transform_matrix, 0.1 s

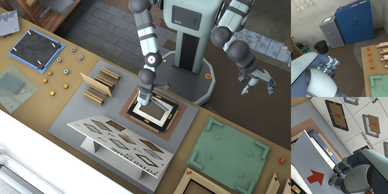R 535 -17 160, -43 1 -90, 90 -10 -43, 0, tips 12 32 105, 20 45 105, 6 42 105, -8 35 49. L 439 387 383, 38 18 -91, 43 -90 0, 81, tips 13 10 103, 18 -89 104, 3 -89 105, -11 -90 102. Base. Camera 934 213 1265, -33 -21 -92, -41 91 -6
right matrix: 0.099 0.899 -0.427 0.535 0.995 -0.103 0.013 -0.017 -0.032 -0.426 -0.904 0.160; gripper: 0.000; thumb: 0.012 0.032 0.105; index: 0.020 0.045 0.105; middle: 0.006 0.042 0.105; ring: -0.008 0.035 0.049
left matrix: 0.819 0.426 0.384 0.439 0.386 -0.905 0.182 0.387 0.425 -0.001 -0.905 0.383; gripper: 0.081; thumb: 0.013 0.010 0.103; index: 0.018 -0.089 0.104; middle: 0.003 -0.089 0.105; ring: -0.011 -0.090 0.102
base: 0.000 0.000 0.000

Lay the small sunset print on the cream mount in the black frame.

right matrix: 0.099 0.899 -0.427 0.535 0.995 -0.103 0.014 -0.019 -0.032 -0.426 -0.904 0.160; thumb: 0.010 0.038 0.103; index: 0.019 0.043 0.104; middle: 0.005 0.037 0.103
left matrix: 0.819 0.426 0.384 0.439 0.385 -0.905 0.182 0.387 0.425 -0.001 -0.905 0.383
